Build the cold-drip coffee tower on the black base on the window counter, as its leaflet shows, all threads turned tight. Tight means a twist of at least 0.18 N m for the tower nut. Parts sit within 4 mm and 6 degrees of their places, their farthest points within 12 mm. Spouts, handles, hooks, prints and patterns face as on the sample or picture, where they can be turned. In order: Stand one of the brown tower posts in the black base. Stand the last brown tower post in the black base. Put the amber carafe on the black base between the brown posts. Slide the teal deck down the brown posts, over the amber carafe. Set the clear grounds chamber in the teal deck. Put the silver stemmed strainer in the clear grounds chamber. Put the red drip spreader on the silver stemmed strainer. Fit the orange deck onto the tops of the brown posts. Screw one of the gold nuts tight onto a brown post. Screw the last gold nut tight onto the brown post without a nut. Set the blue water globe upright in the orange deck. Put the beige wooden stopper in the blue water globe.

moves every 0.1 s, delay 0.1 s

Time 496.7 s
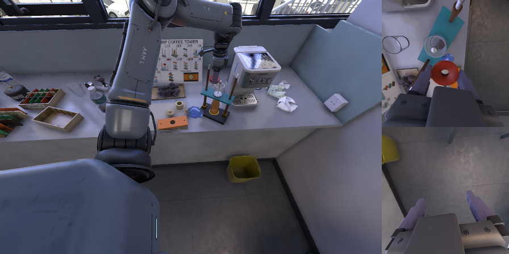C556 R600693187500600500516500401094e510646175 L536603412499600500485500401059e481519357 E581555

L523506516
L510517508501499500500
L501514503
L499505501
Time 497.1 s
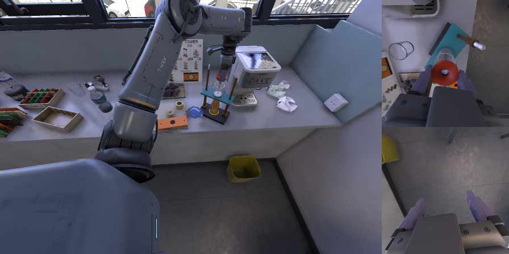C556 R600693187500600500516500401094e510646175 L542607416499600500488500401059e490525358 E581555

hold
L500500500
hold
L500502500
L501505500
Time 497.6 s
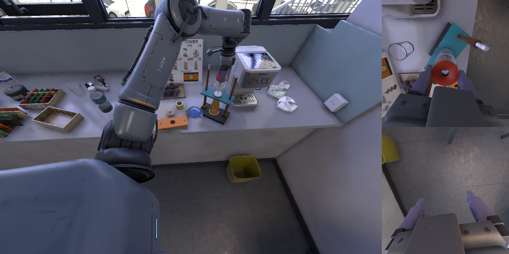C556 R600693187500600500516500401094e510646175 L542607416499600501488500401059e490525358 E581555

L501507500
L500507500
L499510500
L500514500
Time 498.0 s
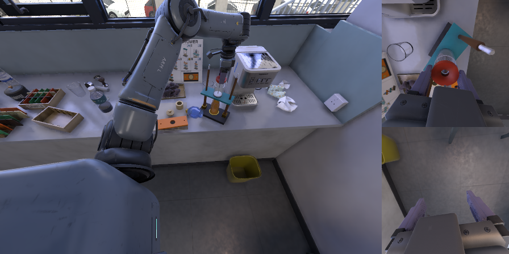C556 R600693187500600500516500401094e510646175 L542611416499600501488500401059e489526359 E581555

L500516500
L500515500
L500511500
L500507500
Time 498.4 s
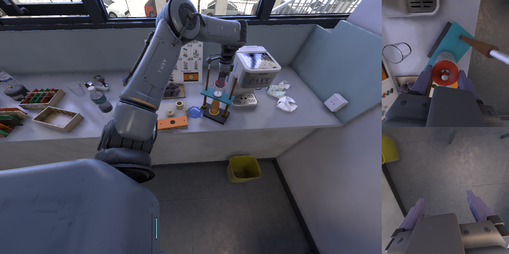C556 R600693187500600500516500401094e510646175 L542617416499600501488500401059e489529361 E581555

L500504500
hold
hold
L500501500500500500521
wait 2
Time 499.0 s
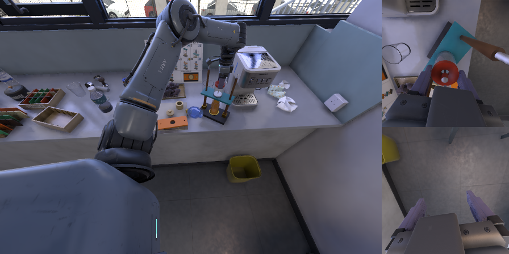C556 R600693187500600500516500401094e510646175 L542618416499600500488500401059e489530361 E581555

hold
hold
hold
L499491500
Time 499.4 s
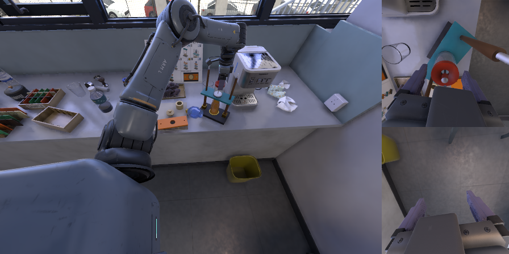C556 R600693187500600500516500401094e510646175 L542618416499600500488500401080e489530361 E581555

L499477499
L492470494500499500500
L479473483500497500500
L468489476500495500500e454480502
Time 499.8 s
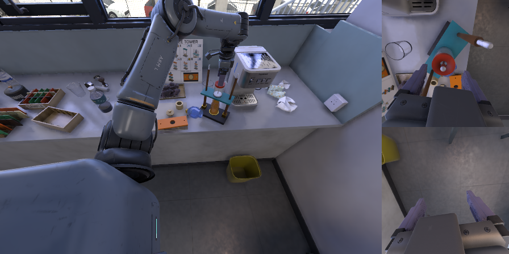C556 R600693187500600500516500401094e510646175 L537607413500600500490500400080e482523359 E581555

L464511473500495500500e449493508
L462526474499495500500e449506512
L461530477499495500500
L460531481500495500503
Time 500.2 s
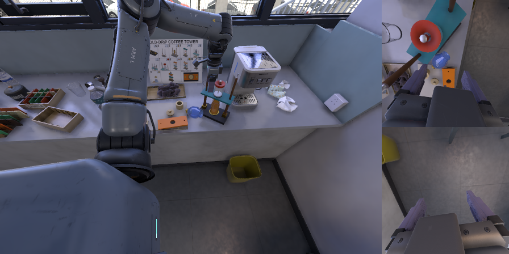C556 R600693187500600500516500401094e510646175 L521616402500600500498500400080e459523364 E581555

L459532484500496500500
L458532486499496500506e464508500
L457531489499495501500
L456531491500495501508
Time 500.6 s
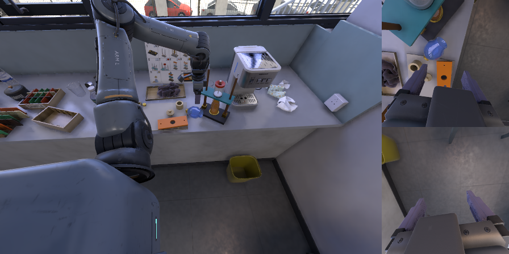C556 R600693187500600500516500401094e510646175 L502630395500600500505500400086e442527364 E581555

L456531492500495500500
L456531493500495500503
L456532494500495500500
L458534494500496500500
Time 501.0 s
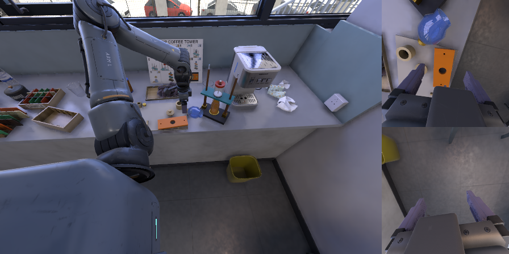C556 R600693187500600500516500401094e510646175 L483644392500600500513500401091e432528362 E581555

L461538494500496500500
L467542496500496500503
L475545497
L484542498500499500500
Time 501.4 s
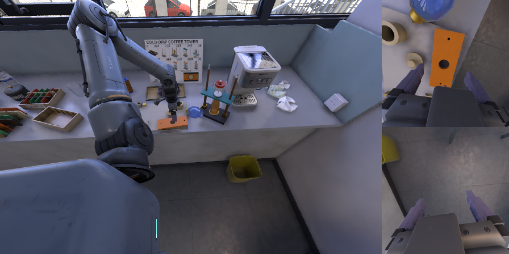C556 R600693187500600500516500401094e510646175 L468663390500600500518500402094e430533364 E581555

L492533498
L497521500
L500509500
hold
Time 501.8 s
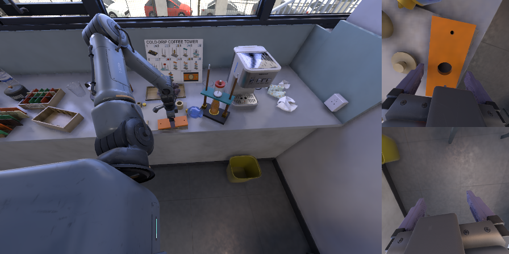C556 R600693187500600500516500401094e510646175 L466673390500600500518500402094e433540367 E581555

hold
hold
L500509501500499500500
L500518501500499500475
L500514500
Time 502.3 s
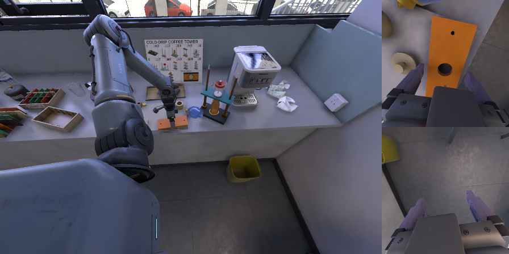C556 R600693187500600500516500401094e510646175 L466676390500600500519500402094e434543369 E581555

L500506500
hold
L500501500
hold
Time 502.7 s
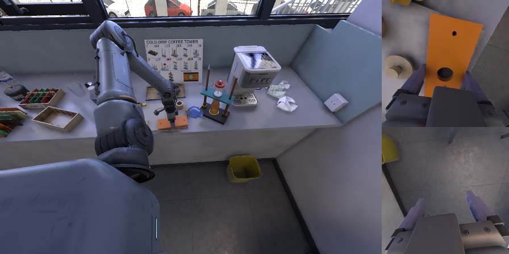C556 R600693187500600500516500401094e510646175 L466679390500600500519500402082e434544369 E581555

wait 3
L500486500
L500469500
L500455501
L501449500
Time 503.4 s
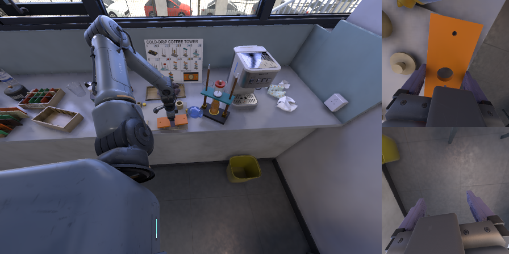C556 R600693187500600500516500401094e510646175 L466670390500600500519500402082e431535365 E581555

L502446500
L505447502500501500500
L511449505500503500500
L519451507499506500500
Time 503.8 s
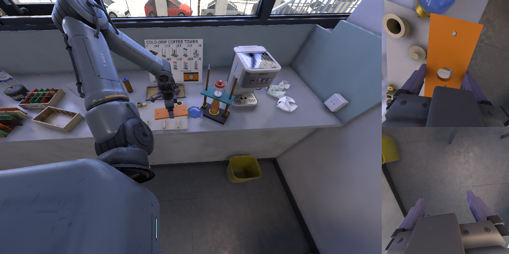C556 R600693187500600500516500401094e510646175 L468646391500600500518500402082e427521355 E581555

L526455509499508500500
L532458511500508500500
L536462513500509500500
L538465514500511500500e526490502
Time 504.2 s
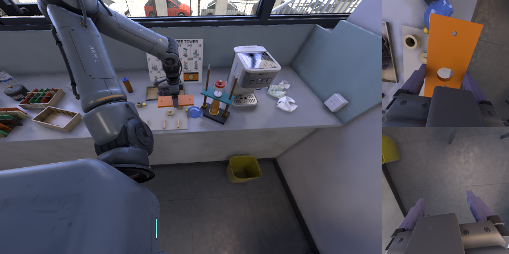C556 R600693187500600500516500401094e510646175 L480626395500600500506500400082e432515353 E581555

L539467514500511500500e530490502
L540467514500511500500e532491502
L540467514500511500500e534491500
L540466514500511500500e533494501
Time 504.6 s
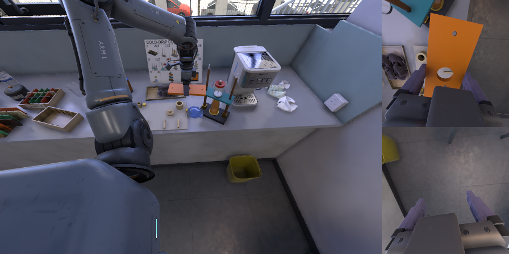C556 R600693187500600500516500401094e510646175 L498611401500600500489500401082e447510353 E581555

L539466514500511500500e533497502
L539466515500510500500e537499501
L540467515500510500500e541500498
L540467514501511500500e545501496
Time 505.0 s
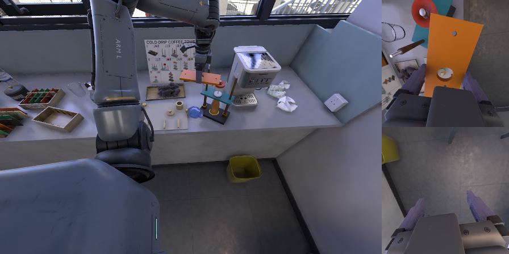C556 R600693187500600500516500401094e510647175 L515596407500600499473499404082e464510353 E581555

L540468514501511500500
L541472515500511499500
L541488514500511499500
L537506513500510500500
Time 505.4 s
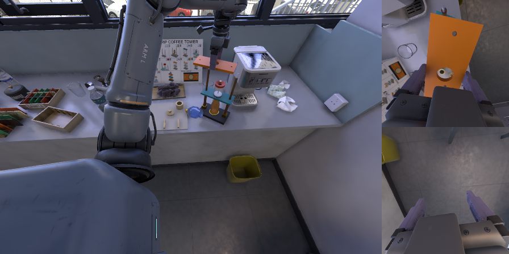C556 R600693187500600500516500401094e510646175 L534583414500600500456500410082e488513349 E581555

L522518509500506500500
L508522504
L500515502501500499500
hold
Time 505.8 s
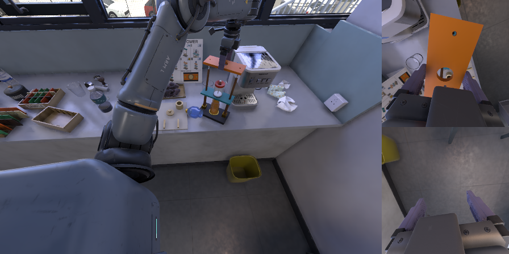C556 R600693187500600500516500401094e510646175 L542590417500600499449499414082e493518352 E581555

L500499500500500500500
hold
hold
L500502501
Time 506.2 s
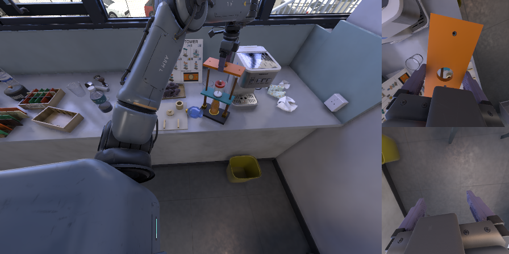C556 R600693187500600500516500401094e510646175 L542590416500600500449500414082e493518352 E581555

L500505501501501500500
L499505501
L499504500
L500504500
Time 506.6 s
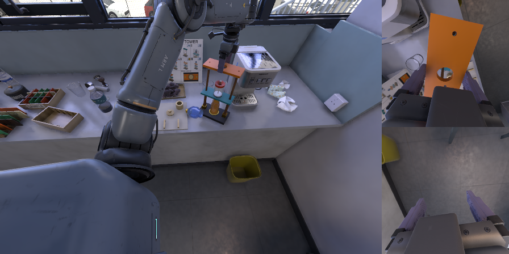C556 R600693187500600500516500401094e510646175 L542592417500600500448500414082e492519352 E581555

L500504500
hold
hold
hold
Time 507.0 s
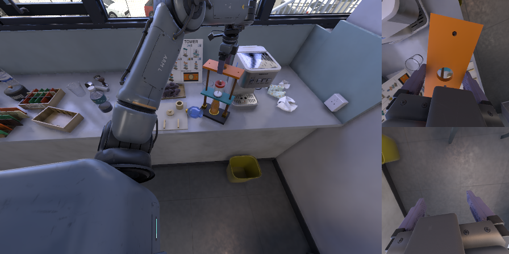C556 R600693187500600500516500401094e510646175 L542594417500600501448500414082e492519353 E581555

L500504499
L501508499
L500509499499499500500
L500508499
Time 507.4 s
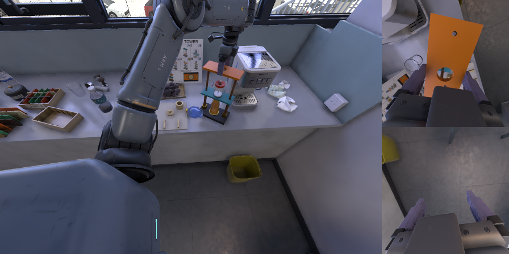C556 R600693187500600500516500401094e510646175 L542597416500600500449500414082e491520354 E581555

L500507499
L500506500
L500503500500500499500
L500501500
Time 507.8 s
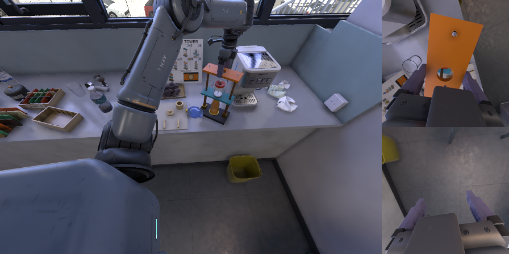C556 R600693187500600500516500401094e510646175 L542599416500600500449500414082e490520355 E581555

hold
hold
L500501500500500500512
hold
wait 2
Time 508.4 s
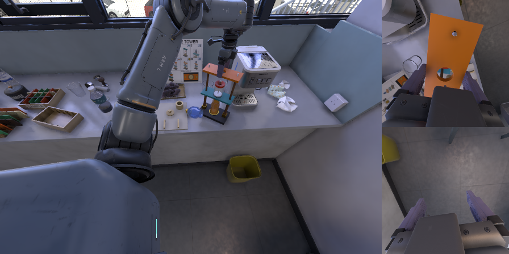C556 R600693187500600500516500401094e510646175 L542599416500600500449500414094e490520355 E581555

hold
hold
L500497500
L500485500
L500470500
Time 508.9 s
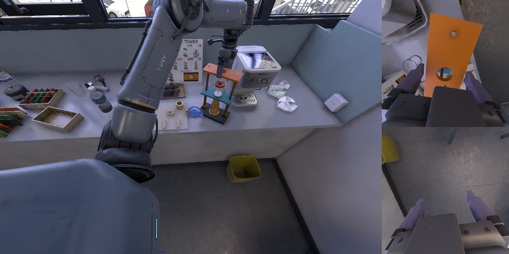C556 R600693187500600500516500401094e510646175 L542596416500600500449500414094e491520354 E581555

L498458500
L493454501500499500495
L477467503500496500500
L461487506500493500492
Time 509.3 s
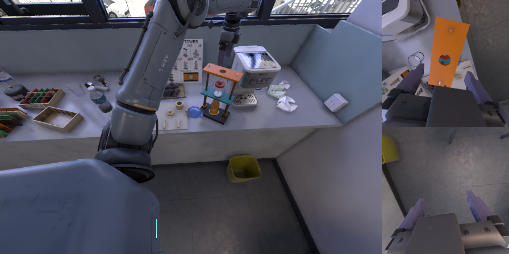C556 R600693187500600500516500401094e510646175 L537579417501600500451501413089e491513348 E581555

L453509507501491500500
L454523507501491500496
L456529506501492500500
L457530506501492500496
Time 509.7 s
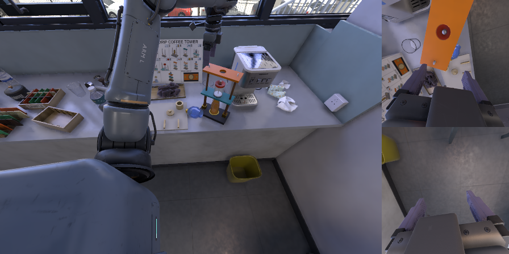C556 R600693187500600500516500401094e510646175 L517587420501600502464502407082e471512354 E581555

L456531506501493500500
L457531506501493500496
L457531506500492500500
L457530506501492500496
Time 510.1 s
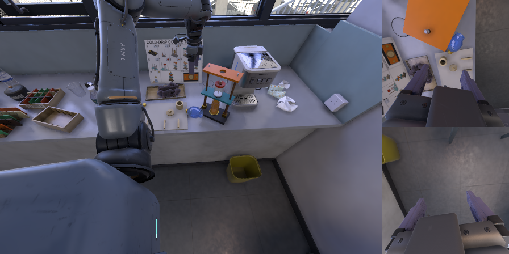C556 R600693187500600500516500401094e510646175 L497600423501600503475503403074e452517360 E581555

L457530506501492500500e468511503
L456530506501492500496
L456530507501492500500
L457530507501492500497
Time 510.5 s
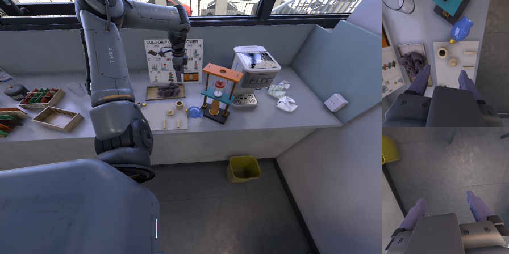C556 R600693187500600500516500401094e510646175 L478614425501600504487505401066e438523361 E581555

L457530506501493501500
L456531506501493501496
L456530507501492500500
L456529507501492500496
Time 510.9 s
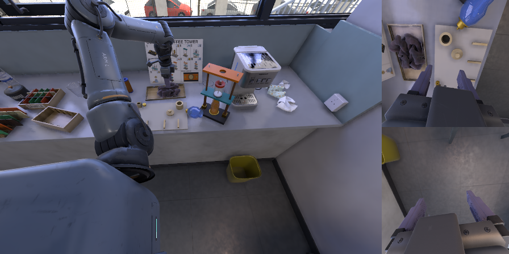C556 R600693187500600500516500401094e510646175 L458628428500600506499506400059e429528361 E581555

L456530506501492500500
L457530506501492500496
L457530506502492500500
L457530506502492501496
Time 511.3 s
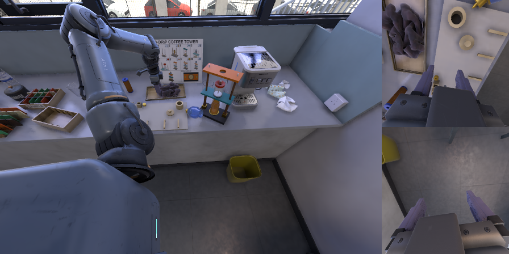C556 R600693187500600500516500401094e510646175 L439642431500600507511507401051e422535361 E581555

L456530507501492501500
L456530507501493500497
L458531506501493500500
L459533505501492501497
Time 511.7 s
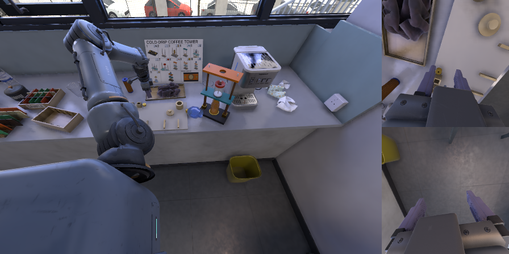C556 R600693187500600500516500401094e510646175 L419656434498600508522508403044e419544363 E581555

L464536505501493501500
L470537505501495500500
L480533503501497500500
L490526501501498500500
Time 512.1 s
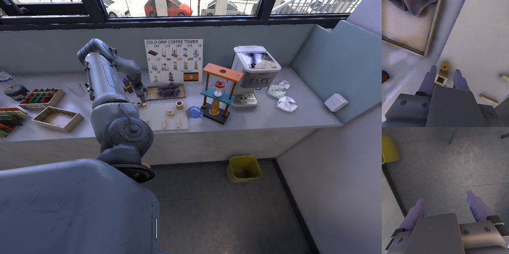C556 R600693187500600500516500401094e510646175 L406671436497600509530509405041e419557366 E581555

L497514501
hold
L499500500500500501500
hold
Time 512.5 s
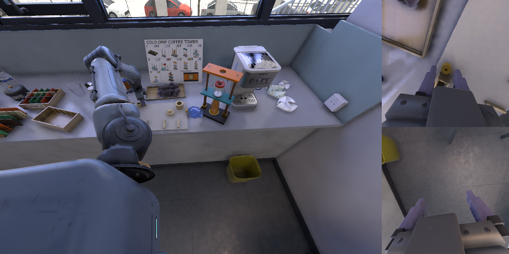C556 R600693187500600500516500401094e510646175 L405675436497600509531510405041e420560367 E581555

L501501499
L501506500
L500512500
L501513500
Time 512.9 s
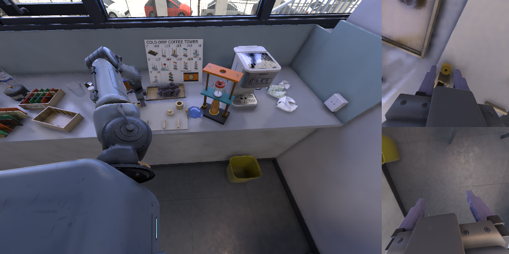C556 R600693187500600500516500401094e510646175 L405678436497600509531510405041e421562367 E581555

L500511500500500500473
L500508500
L500504500
L500502500
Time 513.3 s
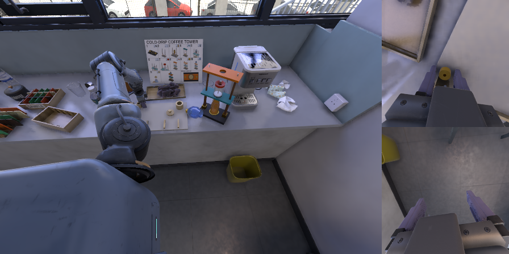C556 R600693187500600500516500401094e510646175 L405681436497600509531510405041e422565368 E581555

hold
hold
hold
hold
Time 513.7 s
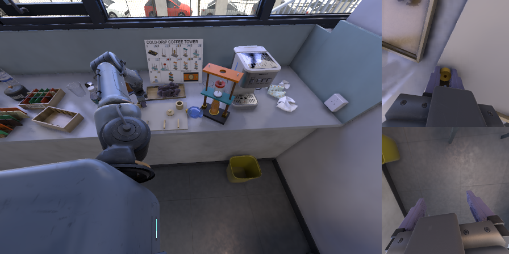C556 R600693187500600500516500401094e510646175 L405682436497600509531510405025e422565368 E581555

hold
L500485500
L499468500
L499456501
L501450500
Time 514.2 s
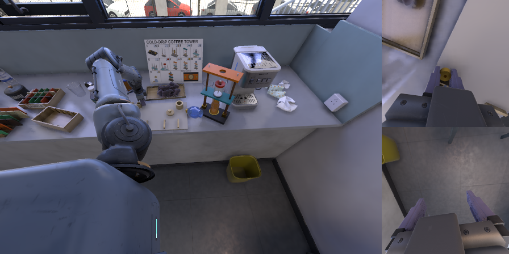C556 R600693187500600500516500401094e510646175 L405672436496599509531510405025e419556366 E581555

L503447499
L506447497500499499500
L515451493499496499500
L525457489499494500500
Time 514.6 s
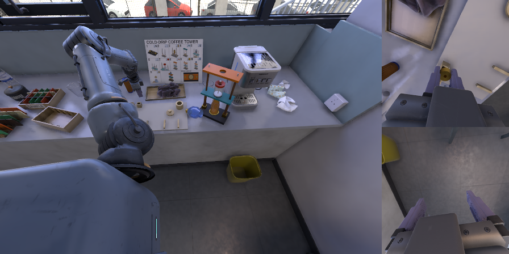C556 R600693187500600500516500401094e510646175 L407649435497599510533510406025e417539359 E581555

L535465484499492500500
L540472481499491499500
L544478480499490499500
L546482479498489499500
